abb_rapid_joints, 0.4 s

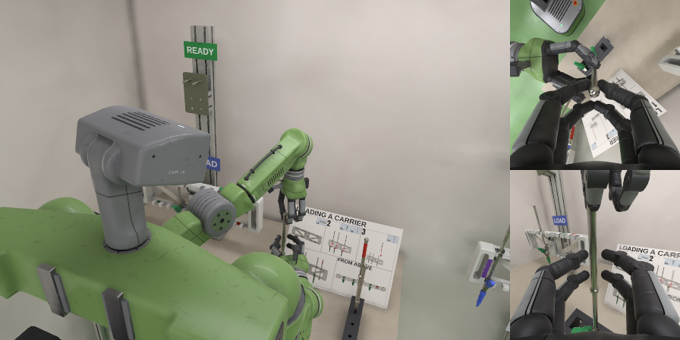R joints 3 -23 35 102 71 -48 51, 597 -90 321, 86 51 0, 51 -86 0, 18, tips 19 -17 147, 18 17 147, -18 17 147, -18 -17 147. L joints -29 72 26 20 76 -165 -35, 614 -100 410, 0 0 -100, 77 64 0, 6, tips 19 9 146, 18 -12 146, -18 -6 146, -18 4 146. Torso joints 814. Base. Camera -293 -333 1056, 83 33 -46, 38 -93 2
T_ROB_R: MoveAbsJ [3.5,-23.0,35.5,102.0,71.0,-47.7,51.2], vmax, fine, tool0;
T_ROB_R: g_MoveTo 18.3;
T_ROB_R: Set_thumb [18.7,-16.9,146.6];
T_ROB_R: Set_index [18.4,17.4,146.6];
T_ROB_R: Set_middle [-18.4,17.2,146.9];
T_ROB_R: Set_ring [-18.4,-17.2,146.7];
T_ROB_L: MoveAbsJ [-29.1,72.1,26.2,20.2,75.5,-165.3,-35.3], vmax, fine, tool0;
T_ROB_L: g_MoveTo 5.6;
T_ROB_L: Set_thumb [18.7,9.4,145.9];
T_ROB_L: Set_index [18.4,-12.2,145.7];
T_ROB_L: Set_middle [-18.4,-6.4,145.6];
T_ROB_L: Set_ring [-18.4,4.4,145.7];
Set_torso [814.2];
Set_base [0.0,0.0,0.0];

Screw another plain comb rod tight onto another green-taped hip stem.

T_ROB_R: MoveAbsJ [3.4,-23.0,35.5,102.0,70.9,-47.6,51.2], vmax, fine, tool0;
T_ROB_R: g_MoveTo 18.5;
T_ROB_R: Set_thumb [18.7,-17.0,146.6];
T_ROB_R: Set_index [18.4,16.7,146.6];
T_ROB_R: Set_middle [-18.4,17.6,146.8];
T_ROB_R: Set_ring [-18.4,-17.3,146.7];
T_ROB_L: MoveAbsJ [-30.1,67.2,36.0,15.4,76.3,-166.1,-86.7], vmax, fine, tool0;
T_ROB_L: g_MoveTo 0.0;
T_ROB_L: Set_thumb [18.6,-0.1,141.6];
T_ROB_L: Set_index [18.4,1.9,139.8];
T_ROB_L: Set_middle [-18.4,7.3,138.9];
T_ROB_L: Set_ring [-18.4,-10.8,137.8];
Set_base [0.1,0.1,0.0];
